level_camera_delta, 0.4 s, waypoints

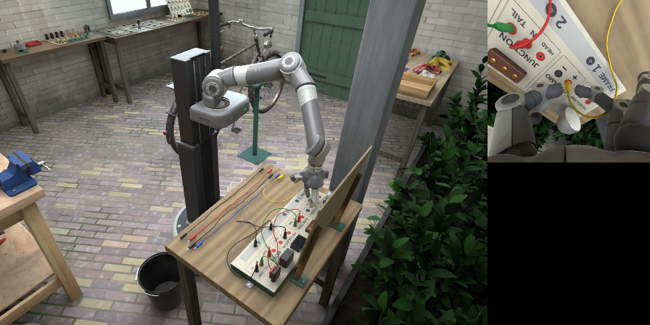R 300 960 1041, 1 100 1, -13 -1 99, 19, tips 0 -22 158, 30 122 159, 0 20 160, -30 118 162. Base. Camera 1039, 0 59 81, 100 -1 0

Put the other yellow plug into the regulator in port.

R480436539506505487506t500496500i500503497m500503500r500506494 B500500500
